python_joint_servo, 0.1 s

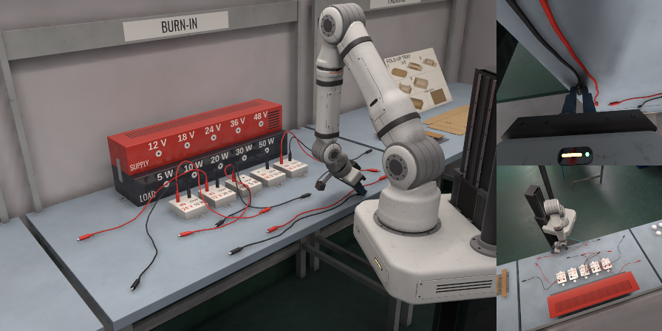R joints 63 36 143 -85 40 -2, 66 -334 16, -60 -25 -76, 39 -92 0, 11. Torso joints 484. Base. Camera 547 1020 708, -8 -92 -39, -99 10 -4
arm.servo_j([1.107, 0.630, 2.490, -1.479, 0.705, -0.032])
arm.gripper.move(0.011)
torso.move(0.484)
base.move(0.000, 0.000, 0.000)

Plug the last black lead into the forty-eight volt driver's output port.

arm.servo_j([1.109, 0.635, 2.487, -1.488, 0.701, -0.023])
arm.gripper.move(0.000)
